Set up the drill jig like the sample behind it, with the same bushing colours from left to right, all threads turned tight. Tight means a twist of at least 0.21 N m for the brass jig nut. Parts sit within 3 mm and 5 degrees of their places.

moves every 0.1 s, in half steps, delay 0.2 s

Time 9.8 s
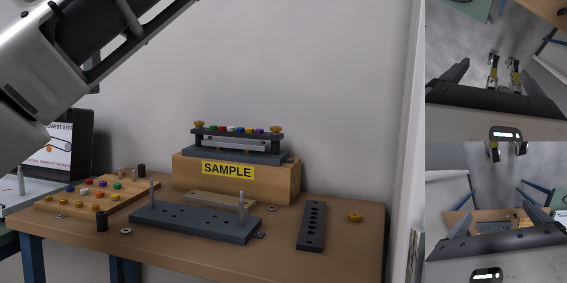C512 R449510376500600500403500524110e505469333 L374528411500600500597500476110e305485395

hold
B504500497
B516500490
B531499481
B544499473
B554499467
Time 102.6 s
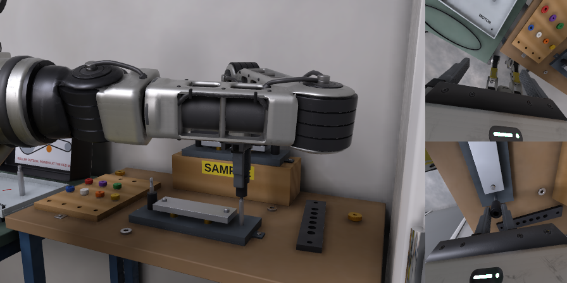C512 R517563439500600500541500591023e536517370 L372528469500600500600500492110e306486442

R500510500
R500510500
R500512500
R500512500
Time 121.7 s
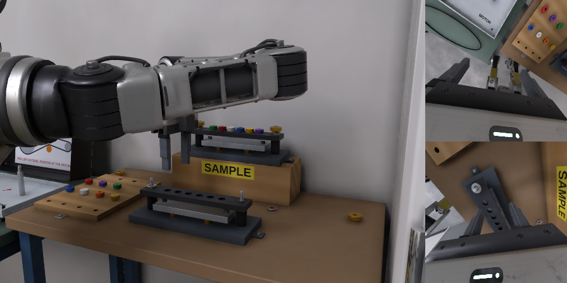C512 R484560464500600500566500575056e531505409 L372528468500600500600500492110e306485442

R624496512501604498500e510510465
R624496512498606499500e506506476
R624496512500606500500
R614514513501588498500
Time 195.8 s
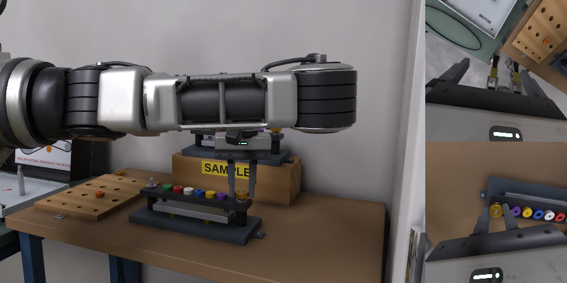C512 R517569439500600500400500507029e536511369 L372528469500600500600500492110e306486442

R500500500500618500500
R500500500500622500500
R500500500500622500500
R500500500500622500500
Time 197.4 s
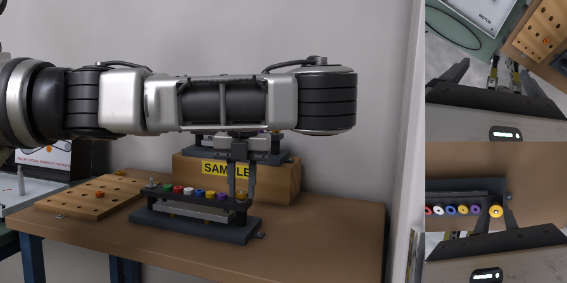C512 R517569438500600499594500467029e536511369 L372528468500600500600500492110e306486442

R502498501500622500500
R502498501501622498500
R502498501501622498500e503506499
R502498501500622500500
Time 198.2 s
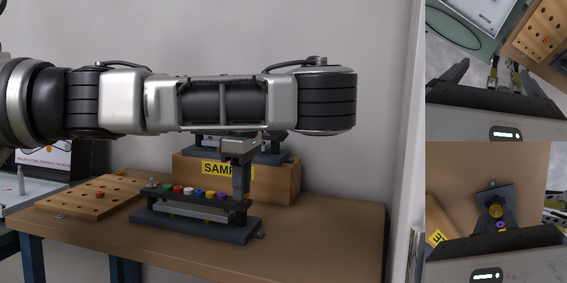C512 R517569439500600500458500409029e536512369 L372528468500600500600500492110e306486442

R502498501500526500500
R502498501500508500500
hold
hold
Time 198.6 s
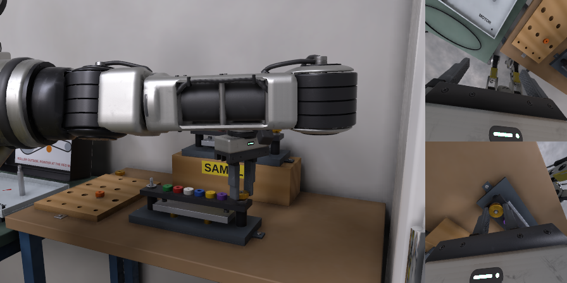C512 R517569439500600500422500438029e536511369 L372528468500600500600500492110e306486442

R502498501500484500510
R502498501500464500507
R501500498500428500500
R498500499500396500500
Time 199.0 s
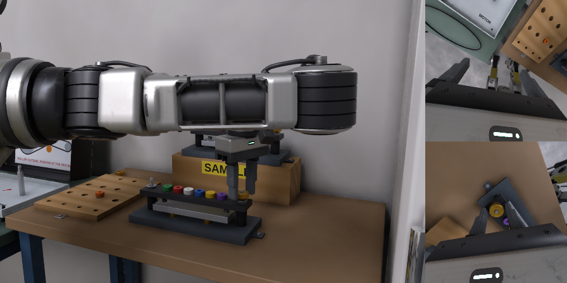C512 R517569439500600500424500435039e536511369 L372528469500600500600500492110e306486442

R498500499500382500500
R500500500500378500500
R500500500500378500500e503506499
R500500500500378500500
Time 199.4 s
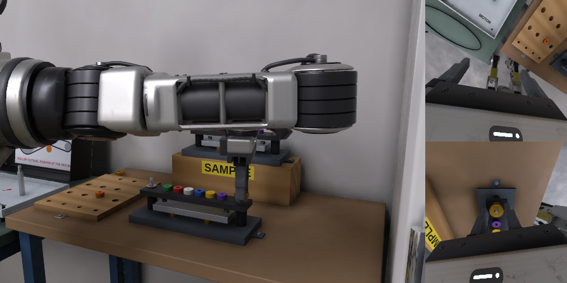C512 R517569439500600500492500400036e536511369 L372528469500600500600500492110e306486442

R500500500501378498500
R501500498501378498500
R500500500500380500500
R500500500500380500500
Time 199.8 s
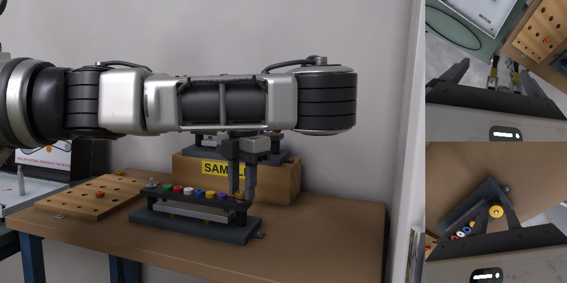C512 R517569439500600500564500423036e536511369 L372528469500600500600500492110e306486442

R500500500500378500500
R500500500500378500500
R500500500500378500500e503506499
R500500500500378500500
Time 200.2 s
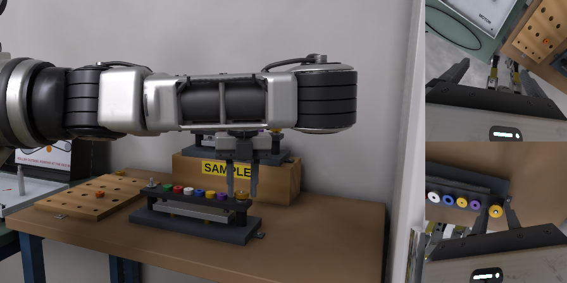C512 R517569439500600500599500513036e536511369 L372528469500600500600500492110e306486442

R500500500500378500500
R500500500500378500500
R500500500500378500500
R500500500500380500500
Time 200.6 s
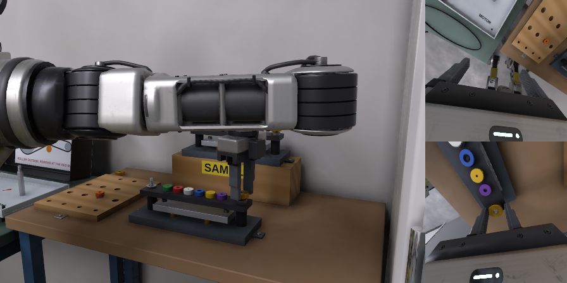C512 R517569439500600500552500585036e536511369 L372528469500600500600500492110e306486442

R500500500500380500500
R500500500500378500500
R500500500500378500500e503506499
R500500500500378500500
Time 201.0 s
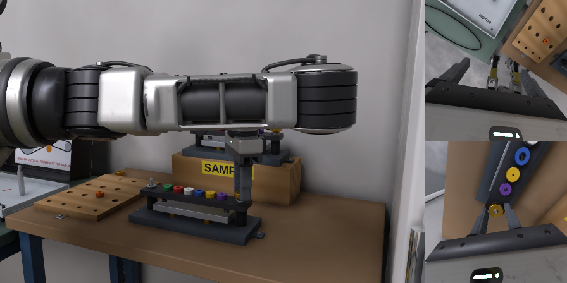C512 R517569439500600500478500598036e536511369 L372528469500600500600500492110e306486442

R499500502500378500500
R500500500500384500500
R500500500500412500500
R501500498500448500464
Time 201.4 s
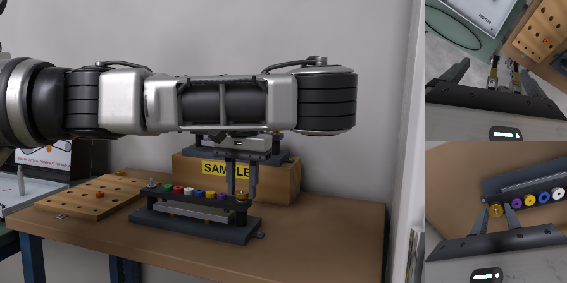C512 R517569439500600500406500534036e536512369 L372528469500600500600500492110e306486442

R500500500500490500500
R500500500500528500500
R500500500500570500500
R500500500500602500500
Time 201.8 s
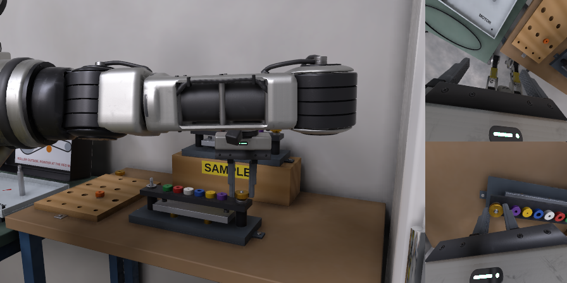C512 R517569439499600500400500507029e536511369 L372528469500600500600500492110e306486442

R500500500500618500500
R500500500500622500500
R500500500500622500500e503506499
R500500500500622500500
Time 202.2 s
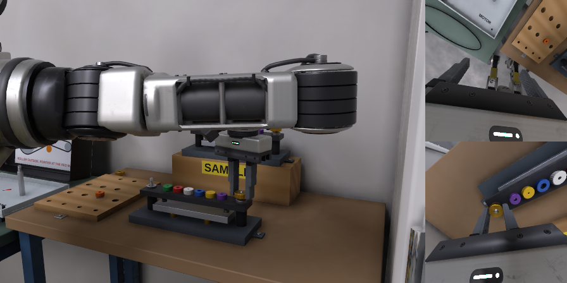C512 R517569439500600500431500572029e536511369 L372528469500600500600500492110e306486442

R500500500500622500500
R500500500500622500500
R500500500500622500500
R499498502500622500500
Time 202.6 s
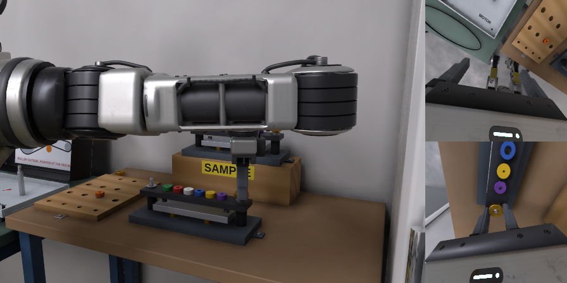C512 R517569438500600500513500599029e536511369 L372528468500600500600500492110e306486442

R499498502499622502500
R499498502499622502500
R499498502500622500500e502504501
R501498503500622500500
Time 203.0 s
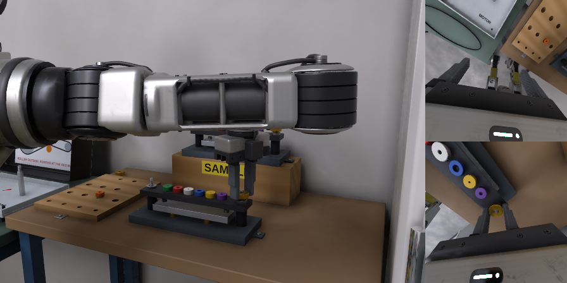C512 R517569438500600500579500561029e536511369 L372528468500600500600500492110e306486442

R501498503500620500500
R501498503500622500500
R501498503500622500500
R501498503501622498500
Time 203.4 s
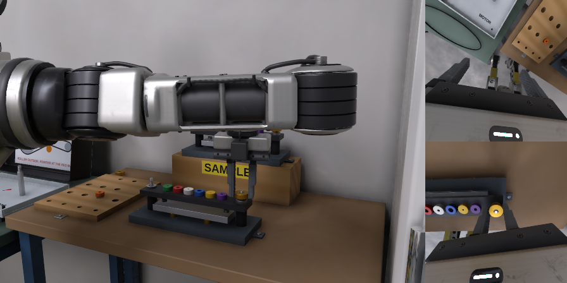C512 R517569438500600499597500478029e536511369 L372528468500600500600500492110e306486442

R502498501501622498500e501504498
R502498501501622498500
R502498501500622500500
R502498501500622500500
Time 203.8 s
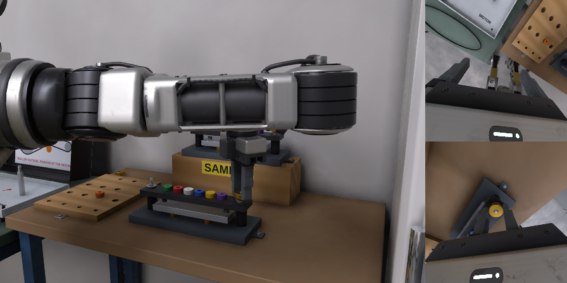C512 R517569438500600500534500406029e536511369 L372528469500600500600500492110e306486442

R502498501500622500500
R502498501500616500500
R502498501500588500500
R502498501500556500500
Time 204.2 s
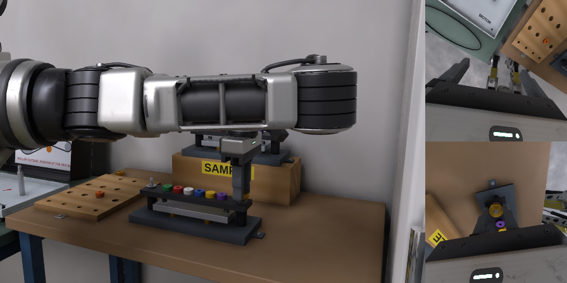C512 R517569439500600500448500414029e536511369 L372528469500600500600500492110e306486442

R502498501500526500500
hold
R502498501500502500500
hold
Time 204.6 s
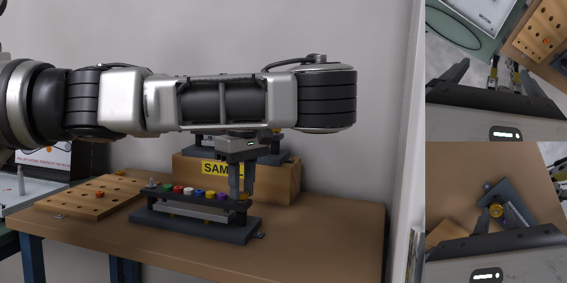C512 R517569439500600500422500437029e536511369 L372528469500600500600500492110e306486442

hold
R502498501500484500510
R502498501500462500507
R500498500500428500500e503506499
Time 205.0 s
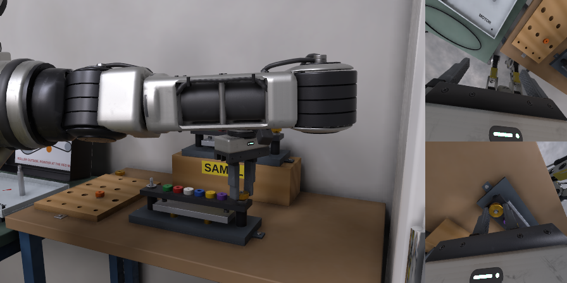C512 R517569439500600500422500438029e536511369 L372528468500600500600500492110e306486442

R498500499500400500500
R500500500500388500500
R501500498500384500500
R500500500500384500500
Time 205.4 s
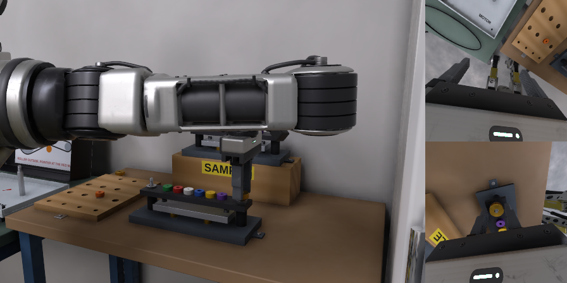C512 R517569439500600500468500405036e536511369 L372528469500600500600500492110e306486442

R500500500501384498500
R500500500501384498500
R500500500500384500500
R500500500500384500500e502504501
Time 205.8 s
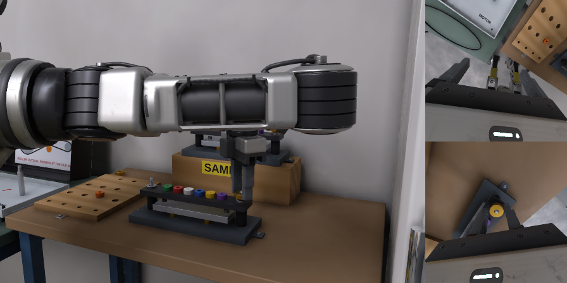C512 R517569439500600500541500409036e536511369 L372528469500600500600500492110e306486442

R500500500500384500500
R500500500500384500500
R500500500500384500500
R500500500500384500500
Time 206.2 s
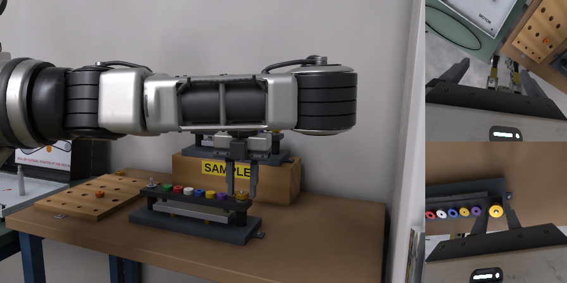C512 R517569439500600500598500480036e536511369 L372528469500600500600500492110e306486442

R500500500500384500500
R500500500500384500500
R500500500500384500500e503506499
R500500500500384500500
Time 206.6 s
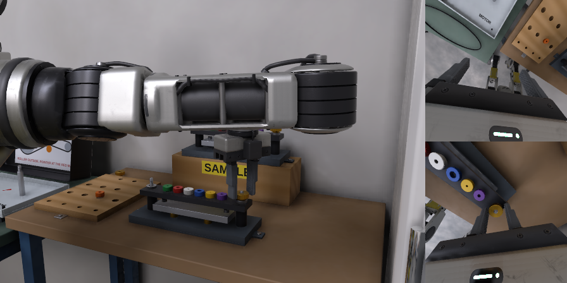C512 R517569439500600500579500561036e536511369 L372528469500600500600500492110e306486442

R500500500500390500500
R501500498500416500500
R500500500500448500464
R500500500500490500500
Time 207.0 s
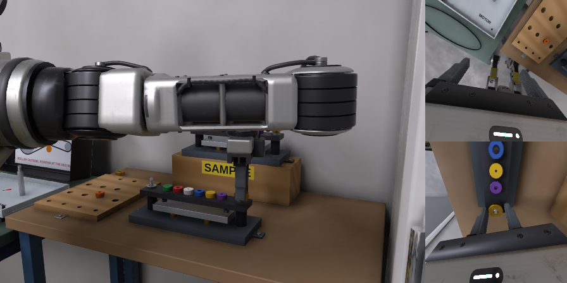C512 R517569439500600500511500599036e536512369 L372528469500600500600500492110e306486442

R499500502500526500500
R500500500500568500500
R499500502500600500500
R499500502500614500500
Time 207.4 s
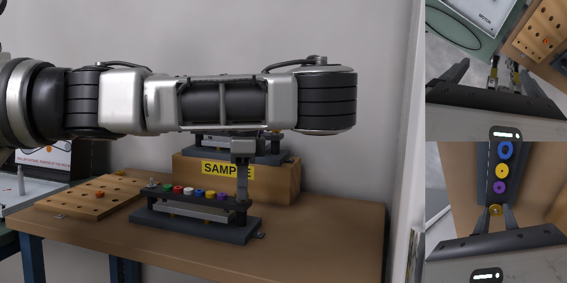C512 R517569438500600500512500599029e536511369 L372528468500600500600500492110e306486442

R499500502500616500500
R499500502500616500500
R499500502500616500500e502504501
R499500502500616500500
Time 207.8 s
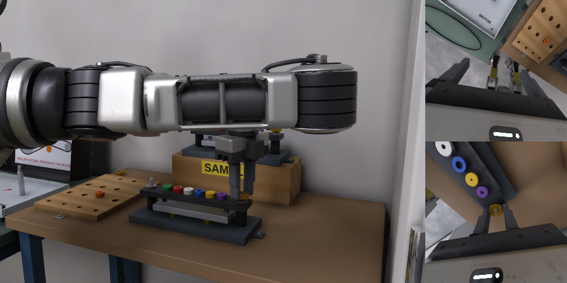C512 R517569438500600500581500559029e536511369 L372528468500600500600500492110e306486442

R501500503500616500500
R501500503500616500500
R501500503500616500500
R501500503501616498500
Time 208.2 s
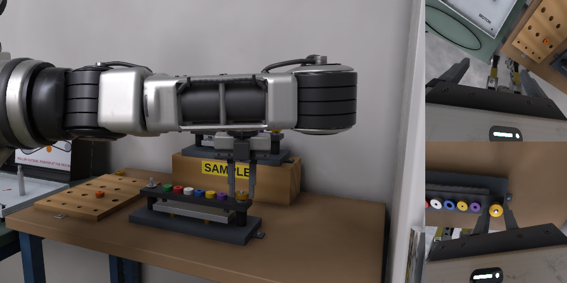C512 R517569438500600499598500478029e536511369 L372528468500600500600500492110e306486442

R501500503501616498500e503504499
R502500501501616498500
R502500501500616500500
R502500501500618500500
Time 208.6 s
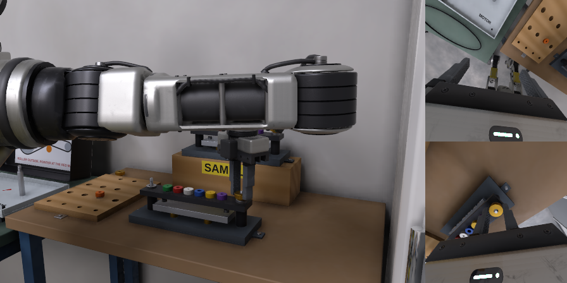C512 R517569438500600500548500413029e536511369 L372528468500600500600500492110e306486442

R502500501500618500500
R499500502500618500500
R499500502500614500500
R499500502500588500500
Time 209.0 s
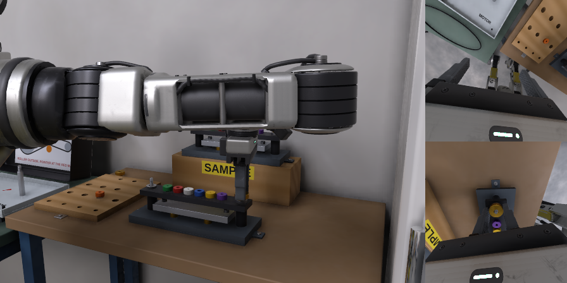C512 R517569438500600500467500406030e536511369 L372528468500600500600500492110e306486442

R502500501500556500500e502506501
R502500501500526500500
R502500501500510500500
hold
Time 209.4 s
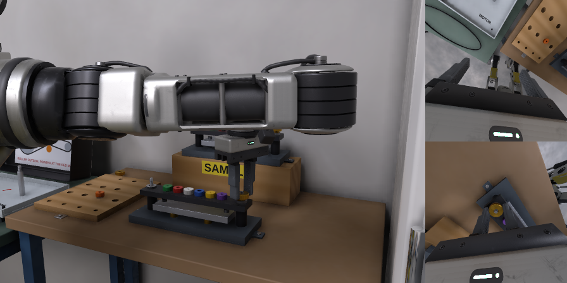C512 R517569439500600500423500436029e536511369 L372528468500600500600500492110e306486442

hold
R502500501500502500513
hold
hold
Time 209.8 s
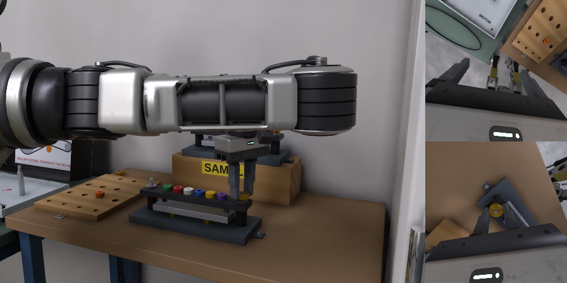C512 R517569439500600500422500438029e536512369 L372528468500600500600500492110e306486442

hold
R498492499
R498482499
R499470502
R499462506
